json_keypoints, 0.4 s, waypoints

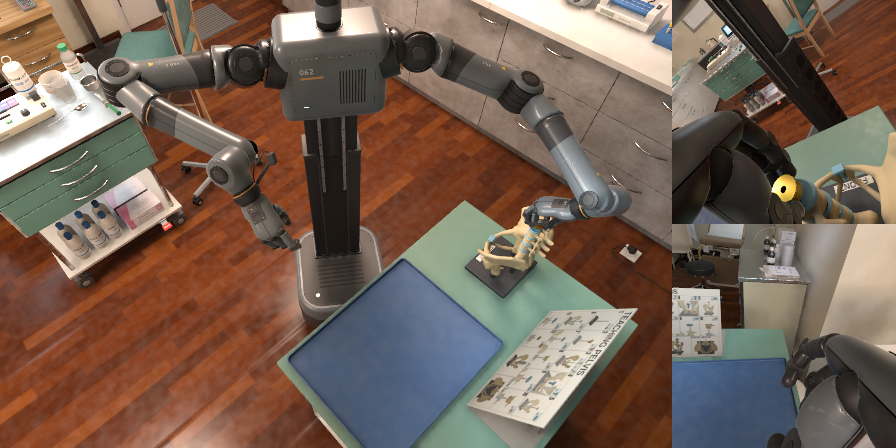R 484 -144 474, -12 44 -89, 99 15 -6, 28, tips 17 16 108, 27 77 109, 6 43 74, -13 40 67. L 422 541 299, -1 -4 -100, 61 79 -4, 20, tips 17 -28 123, 25 -65 124, 6 -65 125, -14 -42 56. Base. Camera 1100 -79 1389, -57 4 -82, 11 99 -3
{"right": {"points": [498.6, -196.9, 580.8, 460.4, -147.3, 475.7, 507.5, -140.1, 472.8], "thumb": [17.5, 15.8, 107.5], "index": [26.7, 76.7, 109.2], "middle": [5.6, 43.4, 74.4], "ring": [-13.1, 40.3, 66.6]}, "left": {"points": [422.7, 545.4, 419.1, 434.0, 556.5, 298.5, 409.6, 524.6, 300.0], "thumb": [16.6, -28.3, 123.0], "index": [25.2, -65.1, 124.3], "middle": [5.6, -64.7, 124.6], "ring": [-13.5, -42.5, 56.1]}, "base": [0.0, 0.0, 0.000]}

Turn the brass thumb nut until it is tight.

{"right": {"points": [498.2, -198.4, 580.7, 460.1, -148.6, 475.7, 507.0, -141.4, 472.8], "thumb": [17.4, 15.9, 107.5], "index": [26.8, 76.5, 109.2], "middle": [5.6, 43.5, 74.0], "ring": [-13.2, 40.3, 66.7]}, "left": {"points": [424.6, 543.0, 421.2, 430.9, 548.3, 300.9, 411.9, 532.0, 301.8], "thumb": [17.3, -38.9, 120.3], "index": [25.3, -62.1, 122.8], "middle": [5.6, -60.2, 122.4], "ring": [-13.4, -42.5, 56.0]}, "base": [0.0, 0.1, 0.000]}
